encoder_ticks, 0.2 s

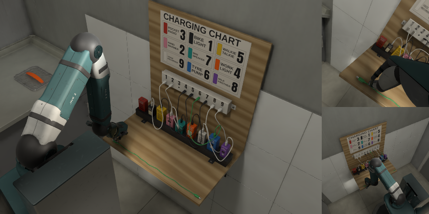R joints 76 50 135 -43 16, 183 -395 897, 17 0 -99, 3 -100 0, 0, tips 15 38 124, 16 56 126, 6 44 74. Torso joints 784. Base. Camera -616 216 1989, 49 -55 -67, -75 -66 0
2913,2621,3581,1556,2227,0,15,38,124,16,56,126,6,44,74,784,0,0,2048

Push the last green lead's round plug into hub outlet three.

2913,2670,3556,1531,2218,0,15,38,124,15,55,126,6,44,75,784,0,0,2048
